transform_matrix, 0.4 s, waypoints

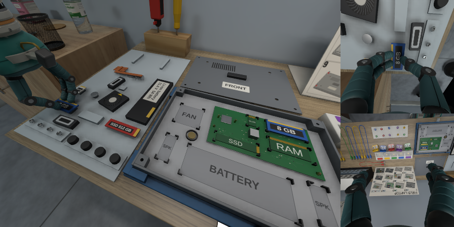R 398 -388 484, 0 0 -100, 0 100 0, 126, tips 0 -75 146, 12 74 147, -12 74 147. L 290 367 24, 0 0 -100, -100 0 0, 12, tips 0 14 146, 12 -16 147, -12 -16 147. Base. Head 22 49. Camera 179 29 236, 61 24 -75, 37 -93 0
right matrix: -1.000 0.001 0.003 0.398 0.001 1.000 0.001 -0.388 -0.003 0.001 -1.000 0.484; gripper: 0.126; thumb: 0.000 -0.075 0.146; index: 0.012 0.074 0.147; middle: -0.012 0.074 0.147
left matrix: -0.004 -1.000 -0.003 0.290 -1.000 0.004 -0.003 0.367 0.003 0.003 -1.000 0.024; gripper: 0.012; thumb: 0.000 0.014 0.146; index: 0.012 -0.016 0.147; middle: -0.012 -0.016 0.147
base: 0.000 0.000 0.000
head: 0.379 0.851

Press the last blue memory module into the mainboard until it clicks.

right matrix: -1.000 0.001 0.004 0.398 0.001 1.000 0.003 -0.388 -0.004 0.003 -1.000 0.485
left matrix: -0.004 -1.000 -0.004 0.295 -1.000 0.004 -0.002 0.326 0.002 0.004 -1.000 0.060; gripper: 0.000; thumb: 0.000 0.003 0.141; index: 0.012 -0.007 0.144; middle: -0.012 -0.007 0.144
